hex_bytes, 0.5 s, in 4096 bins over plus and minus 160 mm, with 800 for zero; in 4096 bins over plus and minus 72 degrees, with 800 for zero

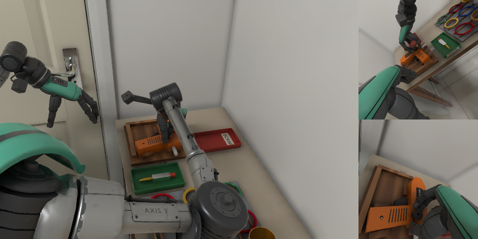R -19 601 757, -1 100 -2, 15 2 99, 29, tips 15 25 124, 24 68 125, 7 69 125, -10 42 58, -21 40 53. L -277 530 718, 0 100 0, -97 0 -25, 96, tips 15 12 123, 21 -106 124, 4 -106 125, -13 -107 122, -28 -104 102. Base. Camera 659, 2 58 81, 100 -3 0

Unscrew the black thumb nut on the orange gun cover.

80F80D7EE7FD805E2CC9D7FE83E7FF8007D47FD8007BE8008027F582E7F9803844800800800800800800000800800800800800800800800800800800800800800800800800800
